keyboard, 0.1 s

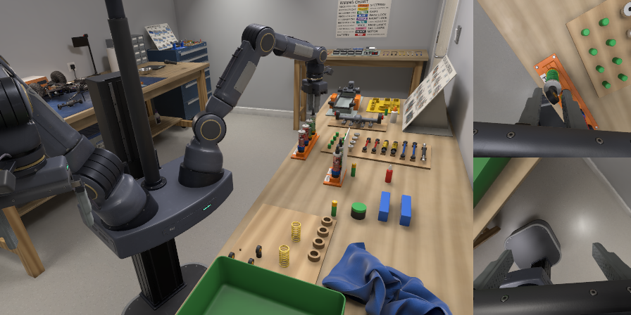R -344 334 427, 1 100 0, -92 1 -40, 110. L 300 449 1298, 0 100 0, 47 0 -88, 27. Base. Camera 589, -3 45 89, 100 7 0

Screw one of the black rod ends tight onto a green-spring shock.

L> q11
